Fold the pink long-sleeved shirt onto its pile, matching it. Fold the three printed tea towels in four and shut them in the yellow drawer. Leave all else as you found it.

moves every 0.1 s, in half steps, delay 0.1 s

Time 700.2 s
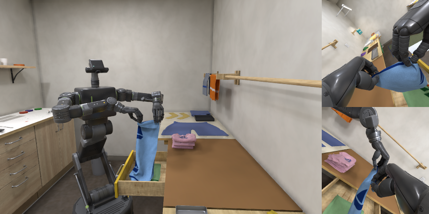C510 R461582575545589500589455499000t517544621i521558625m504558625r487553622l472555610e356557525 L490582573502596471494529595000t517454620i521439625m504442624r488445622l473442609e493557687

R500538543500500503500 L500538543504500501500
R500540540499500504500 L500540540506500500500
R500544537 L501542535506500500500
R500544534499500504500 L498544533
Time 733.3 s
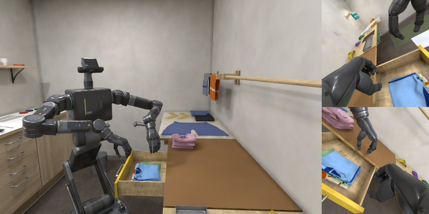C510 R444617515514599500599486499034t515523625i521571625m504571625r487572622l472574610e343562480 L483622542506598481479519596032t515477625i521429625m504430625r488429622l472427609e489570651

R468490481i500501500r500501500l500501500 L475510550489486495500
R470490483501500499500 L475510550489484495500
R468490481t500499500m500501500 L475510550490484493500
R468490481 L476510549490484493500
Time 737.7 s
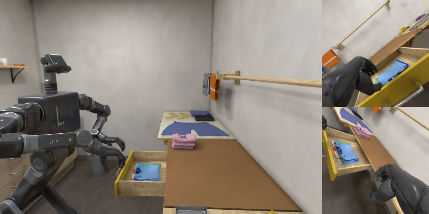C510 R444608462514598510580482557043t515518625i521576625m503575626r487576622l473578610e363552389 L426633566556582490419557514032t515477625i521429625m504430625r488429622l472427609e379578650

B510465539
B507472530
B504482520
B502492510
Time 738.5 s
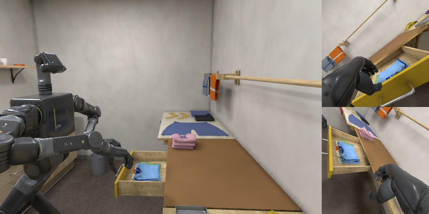C510 R452608459513598512573482566043t515518625i521576625m503575626r487576622l473578610e384552375 L422633560557582497418557505032t515477625i521429625m504430625r488429622l472427609e363578635

hold
L502498498
hold
hold
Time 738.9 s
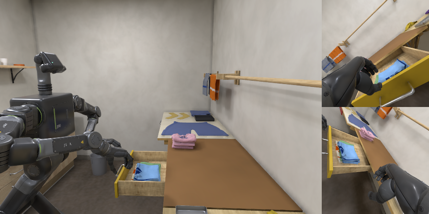C510 R452608459513598512573482566043t515518625i521576625m503575626r487576622l473578610e383552374 L422633560557582497418557505032t515477625i521429625m504430625r488429622l472427609e363578635

hold
hold
L498506500
L494514498500500498500
L492524498500500496500
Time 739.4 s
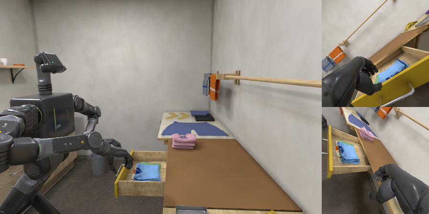C510 R452608459513598512573482566043t515518625i521576625m503575626r487576622l473578610e383552374 L422633560557582497418557505032t515477625i521429625m504430625r488429622l472427609e363578635

L490530499500500494500
L490536499500500492500
L490540499500500492500
L492542498500500492500
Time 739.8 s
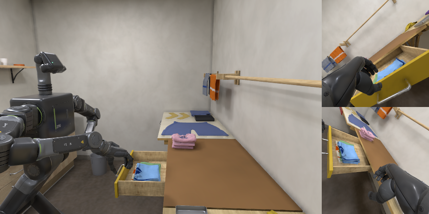C510 R452608459513598512573482566043t515518625i521576625m503575626r487576622l473578610e383552374 L420639560560580497420560504032t515477625i521429625m504430625r488429622l472427609e361582634

L492542498500500492500
L494540498500500492500
L496538498500502492500
L498538498500502492500
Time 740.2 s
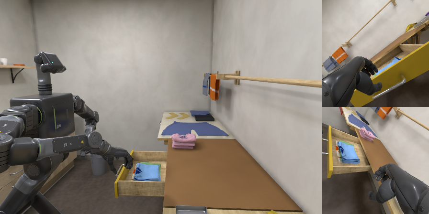C510 R452608459513598512573482566043t515518625i521576625m503575626r487576622l473578610e383552374 L419647559565576497424565504032t515477625i521429625m504430625r488429622l472427609e360588631

L498538500500500494500
L498536500500500494500
L498534500500500492500t500499500i500501500r500501500l500501500
L502534500
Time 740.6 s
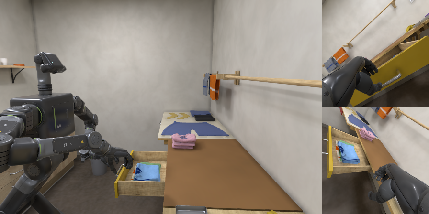C510 R452608459513598512573482566043t515518625i521576625m503575626r487576622l473578610e383552374 L418654559568573496427568504032t515477625i521429625m504430625r488429622l472427609e359592628

L506532500500500496500
L516530499e511518485
L522528499m500501500
L528526498
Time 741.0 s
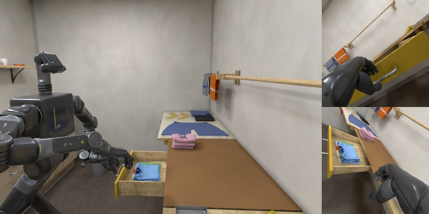C510 R452608459513598512573482566043t515518625i521576625m503575626r487576622l473578610e383552374 L419660559571571496430571505031t515476625i521430625m504430625r488430622l472428609e359596625

L526524498
L522518499
L518512499
hold
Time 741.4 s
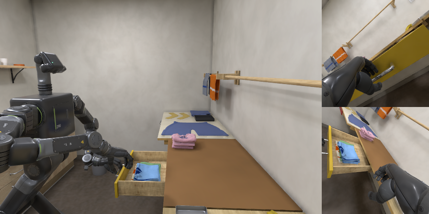C510 R452608459513598512573482566043t515518625i521576625m503575626r487576622l473578610e383552374 L424665559571571495429571504030t515476625i521430625m504431625r488430622l472428609e361599622

L506502500
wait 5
L502500500
hold
hold
L502500502
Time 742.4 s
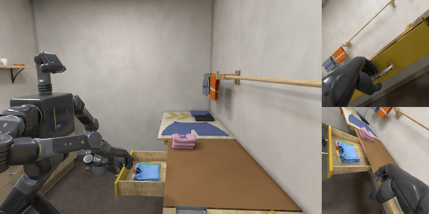C510 R452608459513598512573482566043t515518625i521576625m503575626r487576622l473578610e383552374 L426666559571571496429571505030t515476625i521430625m504431625r488430622l472428609e362600622

hold
hold
Lt500494500i500505500m500505500r500506500l500505500
hold
Li500505500m500505500r500506500l500505500
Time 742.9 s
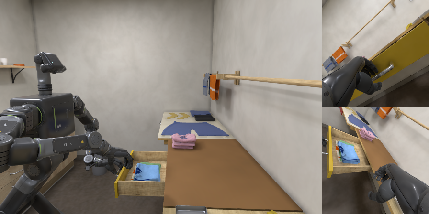C510 R452608459513598512573482566043t515518625i521576625m503575626r487576622l473578610e383552374 L426666559571571496429571505025t515473625i521433625m504433625r488433622l472430609e362600622

Li500501500m500501500l500504500
Lt500492498i500504499m500502499
Lt500497499i500502500m500501500
Lt500493498i500504499m500502499r500505500l500505500
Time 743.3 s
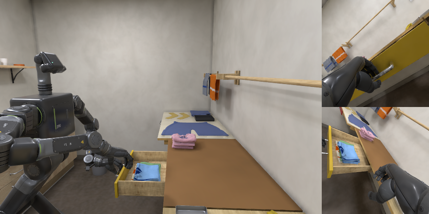C510 R452608459513598512573482566043t515518625i521576625m503575626r487576622l473578610e383552374 L426666559571571496429571505015t515467624i521437625m504437625r488437622l472435609e362600622

Lt500499501i500503501m500504501r500506500l500505500
Li500504500m500504500r500506499l500505500
Lt500505501i500503500m500504500r500506499l500505500
Li500505500m500505500r500501500l500505500
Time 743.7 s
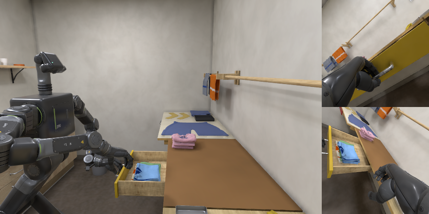C510 R452608459513598512573482566043t515518625i521576625m503575626r487576622l473578610e383552374 L426666559571571496429571505009t515465624i521441625m504441625r487442622l472440609e362600622

Li500504500m500505500l500505500
Li500505500m500505500l500504500
Li500503500m500505500
Lt500493499i500503499m500501499r500502499l500503500
Lt501486496i499507497m500503498r500503499l501501499
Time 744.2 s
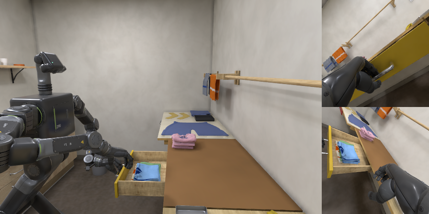C510 R452608459513598512573482566043t515518625i521576625m503575626r487576622l473578610e383552374 L426666559571571496430571505009t515470624i521445626m504446626r487443622l472446610e362600622

Lt502480493i499510495m500504497r500503499l501502499
Lr500503499
Lt501484494i500510496m501505497r501503499l500501500
Lm501505498
hold
Ll500502499
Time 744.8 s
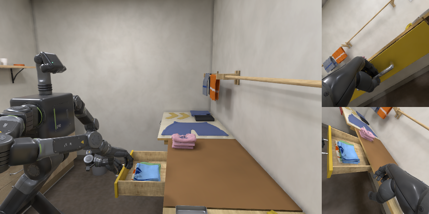C510 R452608459513598512573482566043t515518625i521576625m503575626r487576622l473578610e383552374 L426666559571571496429571505001t516463623i522447625m505447625r488444622l472447609e362600622

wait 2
L504498498
L512498497
L520498497
L528498498
L536498498t502484494i499507497m500502499l501500500
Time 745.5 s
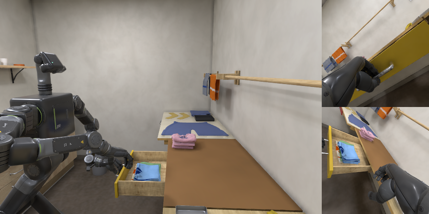C510 R452608459513598512573482566043t515518625i521576625m503575626r487576622l473578610e383552374 L427666559570571496429571505000t515463623i522449624m505449624r488446621l472448609e362600622

L540498498
L546496497m500501499
L550496497
L554496497i499506498l500501500
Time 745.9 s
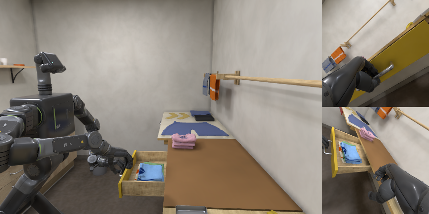C510 R452608459513598512573482566043t515518625i521576625m503575626r487576622l473578610e383552374 L433666558570571496429570505000t515463623i521449624m505449624r488446621l473447609e364601621

L554496497
L554496497e527504490
L554496497e529502490
L554496497
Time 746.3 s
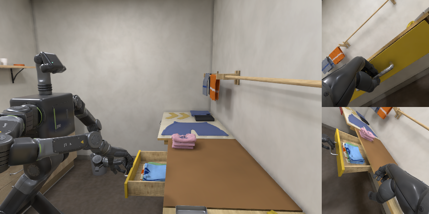C510 R452608459513598512573482566043t515518625i521576625m503575626r487576622l473578610e383552374 L442666558570571496429570505000t516463623i521449624m505449624r488446621l472446609e368602619

L554496497
L554494497l500502499
L554494497
L552494497m500500501
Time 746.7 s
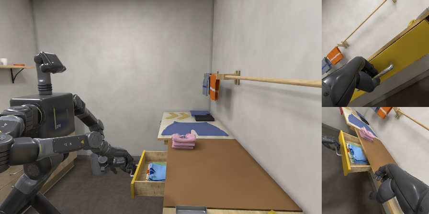C510 R452608459513598512573482566043t515518625i521576625m503575626r487576622l473578610e383552374 L452666557570571496429571505000t515463623i521450624m505449624r488446621l472446609e373602617

L552494497
L552494497m500502499
L552494497
L550494497
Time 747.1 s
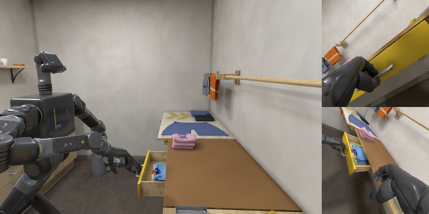C510 R452608459513598512573482566043t515518625i521576625m503575626r487576622l473578610e383552374 L461666557570571496429571505000t515463623i521450624m505450624r488446621l472446609e377604614

L550494497
L550494497e529502484
L550494499l500501500e531500484
L550494497
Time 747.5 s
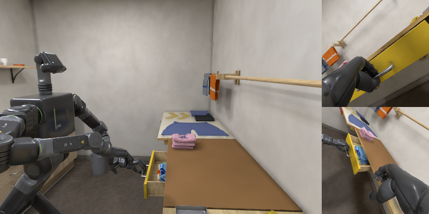C510 R452608459513598512573482566043t515518625i521576625m503575626r487576622l473578610e383552374 L470666556570571496429571505000t516463623i521450624m505450623r488447621l472447609e381605611

L550494497i499505498
L550494497l500502500
L550494499
L548494499
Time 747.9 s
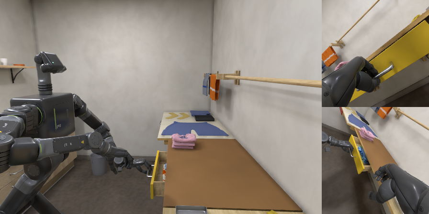C510 R453608459513598512573482566043t515518625i521576625m503575626r487576622l473578610e383552374 L480666555571571496429571505000t516463623i520450624m505450623r488447621l472446609e386605608

L546494499l500502499
L544496499
L540496500i500504498
L534494500
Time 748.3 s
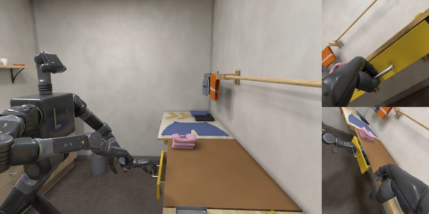C510 R453608459513598512573482566043t515518625i521576625m503575626r487576622l473578610e383552374 L489666555571571496429571505000t516463623i520450624m505450623r488447621l472447609e391606604

L528494500
L524494501
L518494501
L510494501
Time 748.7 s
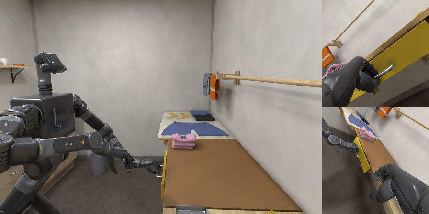C510 R453608459513598512573482566043t515518625i521576625m503575626r487576622l473578610e383552374 L495666554570571496429571505000t516463623i520450624m505450623r488447621l472447609e394606600

hold
Lt501484494
hold
Li500504499
L502494502
L506494502
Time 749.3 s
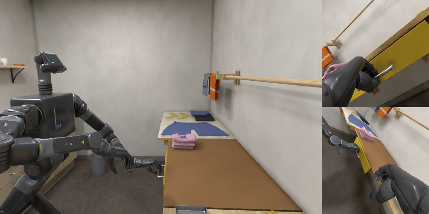C510 R453608459513598512573482566043t515518625i521576625m503575626r487576622l473578610e383552374 L496666554570571496429571505000t516463623i521450624m505450623r488447621l472447609e395606600

L508494502
L510494501m500502499
L510494501l499502500
L510494501
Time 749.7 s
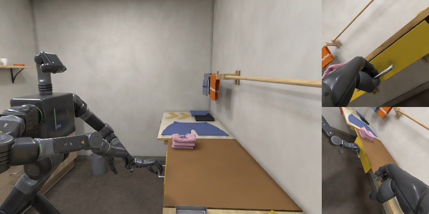C510 R453608459513598512573482566043t515518625i521576625m503575626r487576622l473578610e383552374 L498666554570571496429571505000t516463623i521450624m504450623r488447621l472447609e395606599

L510494501
L510496501l500503499
L510496501e512494497
L508496502
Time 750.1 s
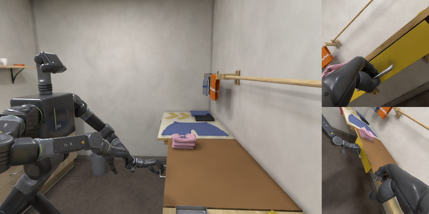C510 R453608459513598512573482566043t515518625i521576625m503575626r487576622l473578610e383552374 L500666554571571496429571505000t516463623i521450624m504451623r488447621l472447609e397606597

L508494502
L510496501i500503498
L508496502
Lt500483494
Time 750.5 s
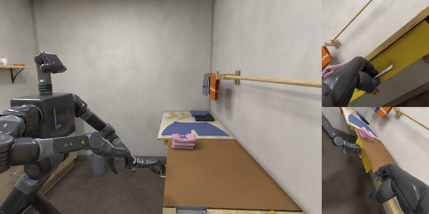C510 R453608459513598512573482566043t515518625i521576625m503575626r487576622l473578610e383552374 L502666554571571496429571505000t516464623i521450624m504451623r488447621l472447609e399605597

hold
Li499502499
hold
Lt501483494
L502494502
L504494502
L506494502
L508494502
Li500502500
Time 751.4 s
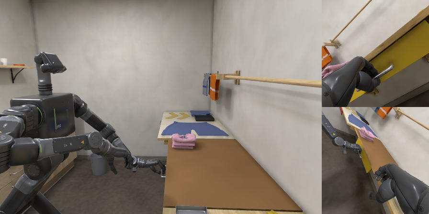C510 R453608459513598512573482566043t515518625i521576625m503575626r487576622l473578610e383552374 L502666554570571496429570505000t515464623i520450623m504451623r488447621l472448609e399605596

Lm500499500l500502500
Lt502483494i500506498m500499500l501501500
hold
Ll501502500
L504494502t501491497i500502499l500501500
L502494502t499500500i500499500l499500500
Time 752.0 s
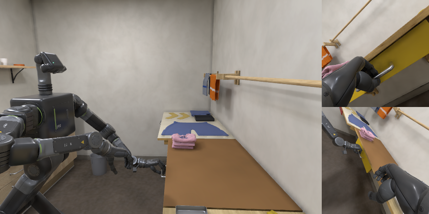C510 R453608459513598512573482566043t515518625i521576625m503575626r487576622l473578610e383552374 L503667554570571496429571505000t515464623i521453623m504451623r488447621l472448610e399605595

L500494502t500501500i500498500m500499500r500499500l499498500
L498496502t500501500i500497501m500498500r500498500l500498500
L496498502t500498499m500499500
L494500502t500498499i500498500m500498500r500498500l500499500
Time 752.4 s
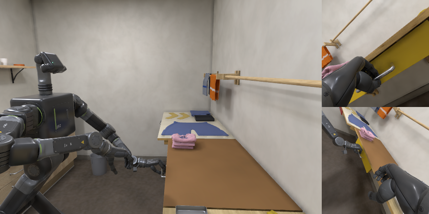C510 R453608459513598512573482566043t515518625i521576625m503575626r487576622l473578610e383552374 L503666554571571496430571505004t515469624i521450624m504450623r488446621l472446610e400605596

Lt500502499i500493500m500493501r500493500l500495499
L494498500t499506500i500488501m500488502r500491501l500491500
L494498500t499507500i500488501m500489502l500492500
Lt500503500i500492501m500493501r499496501l500492500
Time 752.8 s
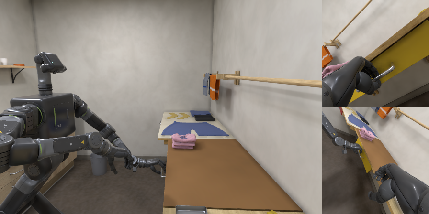C510 R453608459513598512573482566043t515518625i521576625m503575626r487576622l473578610e383552374 L502666554571571496430571505016t515472624i521441624m504441624r488438621l472440609e399605596

Lt500499501l500494500
Lt500497501l500496500
Lt500500501i500497501m500497501r500497500l500496500
hold
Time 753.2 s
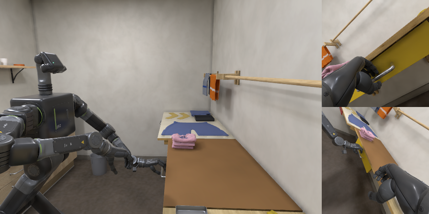C510 R453608459513598512573482566043t515518625i521576625m503575626r487576622l473578610e383552374 L502666554571571496429571505021t515472625i521436625m504436625r487435622l472433609e399605596

L496498500t500503499i500496500m500495500r500495500l500496500
Lt500503500
R498498500500502500500t500498500i500502500m501503500r500502500l500502500 L492496500i500497500l500498500
R498498500500504498500 L488492503
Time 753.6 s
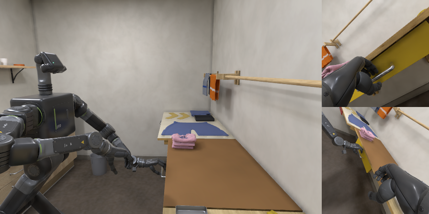C510 R453608459513598512573482566043t515518625i521576625m504575626r487576622l473578610e383552374 L502666554571571496429571505029t515475624i521432625m504431625r487430622l473429609e399605596

R498498500500506498500t500496500i500504500m500504500r500504500l500504500 L482484503m500499500l500499500
R498498500502508498500 L476476503
R496498500502508498500t500495500i500504500m500504500r500504500l500504500 L472470502t500501500i500499500r500499500l500499500
R496498498502508498500 L470468502
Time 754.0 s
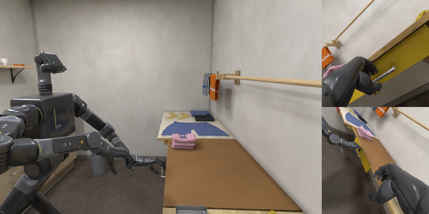C510 R453608459514598512576481563051t515514625i521580625m504580626r487580622l473582610e383552374 L498663554570571496429571505031t515476625i521430626m504430625r487430622l473428609e397605600

R496496498500508498500t500496500i500504500m500504500r500504500l500504500 L470466502500500502500t500504500i500496500m500496501r500496500l500496500
R496498498500508498500t500497500 L470466502500502506500
R496498498500508498500t500496500i500504500m500504500r501504500l500504499 L470466504500502508500t500504500i500496500m500496500r500496500l500496500
R496498498502508500500 L470466506500502508500t500504500i500496500m500496500r500496500l500496500
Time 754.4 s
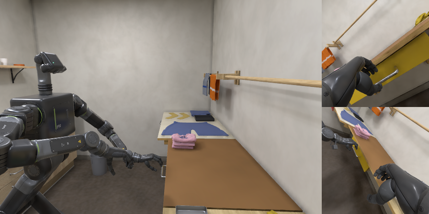C510 R452608458516598511579480559059t515510625i521584625m504584626r487584622l472587610e382553374 L493657555569572495428569505038t515479625i521427626m504427626r487426622l473424609e393602606

R496498496502508500500t500496500i500504500m500504500r500504500 L470464506500502508500
R496498496500508498500r500503500 L472462508501502510500t501506500i500495500m500495500r500495500l500495500e494466538
R496500496500506498500t500495500i500504500m500504500r500505500l500503499 L470462508501502510500t501504500i500497500m500497500r500497500l500497500
R496498496500506498500m500503500 L470462508501502510500t500507500i500494500m500494500r500494500l500496500
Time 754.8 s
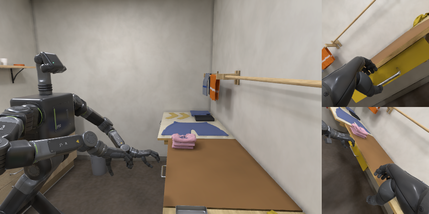C510 R452608457518598511581479554067t515506625i521588625m504588626r488589622l472589609e381554373 L487650556564576495424564506048t515484625i521422626m504422626r487421622l473419609e390598613

R494498494502508498500t500495500i500505500m500505500r500504500l500504499 L468460508501504510500t500503500i500497500m500497500r500497500
R494498494502508498500r500503500l500503499 L469458510501504510500t500507500i500493500m500493500r500493500l500495500
R494500494500508498500t500496500i500504500m500504500r500504500l500504499 L467456512501502510500t500503500i500497500m500497500r500497500
R494500494500508498500 L467456512501502510500t500507500i500493500m500493500r500493500l500493499
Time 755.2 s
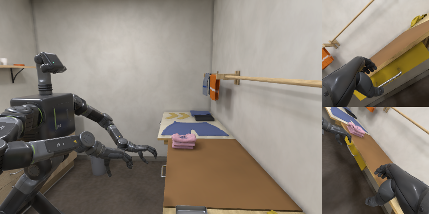C510 R451608456519597511584478550078t514500625i521593625m504593626r488593622l472594607e379555373 L481643558559580494420559508060t515491625i521416626m504416626r487415622l473414609e389591620

R494498494500508498500t501496500i500504500m500504500r500504500l500504498 L467454514503502510500t500504500i500497500m500496500r500496500l500499500
R494498492502508500500 L467454516502502508500t500507500i500493500m500493500r500493499l500495499
R494498492502508500500t500496500i499504500m500505500r500504500l500505498 L467454514501502510500i500496500l500496499
R494498492502508498500m500503500 L467452514501504510500t500507500i500493500m500493500r500493500l500493497
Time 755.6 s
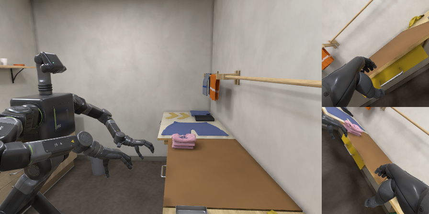C510 R450608455521597511586477545086t515496625i522598625m504597626r488598622l473596607e378555372 L474635560554584495417554510073t515497625i521409626m504409626r487409622l473409608e386583627

R494498492500508498500t500496500i500504500m500504500r500504500l499505498 L465448516501504510500l500495498e486444531
R494500492500508498500 L463448518501502510500t500506500i500493500m500493500r500494500l499494497
R494500492500508498500t500497499i500503499m500504499r500504500l500503499 L463448518501502510500t500505500i500495500m500495500r500495500l499494497
R492500492502508498500m500503500 L463446518501502510500t500506499i500495499m500494499r500494500l499494497
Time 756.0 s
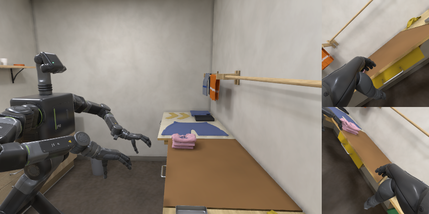C510 R449608454522597510588475541095t515492624i521603625m504602626r488602622l472601604e376556372 L467626563548587494413549511088t515505625i521401626m504402626r487402622l473403606e383574632

R492498492502506498500t500496499i500503499m500504500r500504500l500504498 L463446518501502510500t500505499i500496499m500495500r500494500l499494497
R491498490500506500500 L461442518501502510500t500505499i500495499m500494500r501494500l499493497
R496498492500506500500 L469454516
R498498496 L482472509500502504500
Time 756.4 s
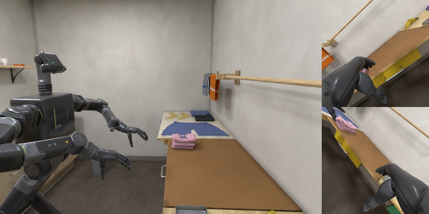C510 R447608452524597510590475537096t515488623i521604625m504606626r487606622l472605602e374556371 L460616567543590494411543513096t515511623i521395624m504395626r487394622l472397603e377564637

R500500498
hold
Ri500501500
hold
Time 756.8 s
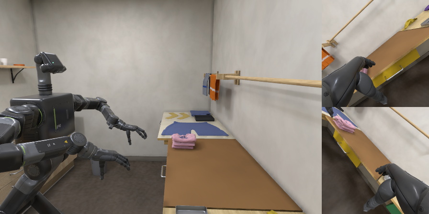C510 R447608452524597509590474535096t515488623i521605624m504606626r487607622l472605602e373556371 L458614567542591493410542513096t515512623i521396625m504394626r488393622l472396602e375560639

hold
R500500502
hold
hold
hold
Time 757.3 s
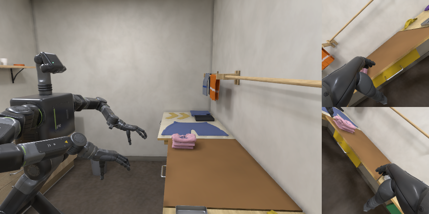C510 R447608452524597509590474535096t515488623i521606624m504606625r487607622l472605602e374556371 L458614567542591493410542513096t515512623i521396625m504394626r488393622l472396602e375560639

hold
hold
hold
hold
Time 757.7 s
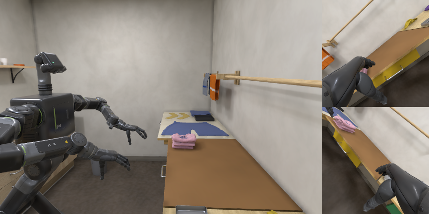C510 R447608452524597509590474535096t515488623i521606624m504606626r487607622l472605602e374556371 L458614567542591493410542513096t515512623i521396625m504394626r488393622l472396602e375560639

hold
hold
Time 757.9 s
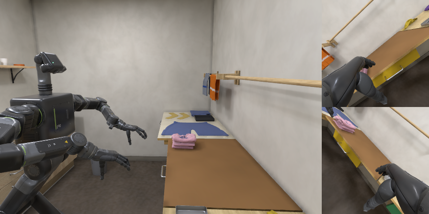C510 R447608452524597509590474535096t515488623i521606624m504606626r487607622l472605602e374556371 L458614567542591493410542513096t515512623i521396625m504394626r488393622l472396602e375560639

hold
hold
hold
hold
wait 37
done
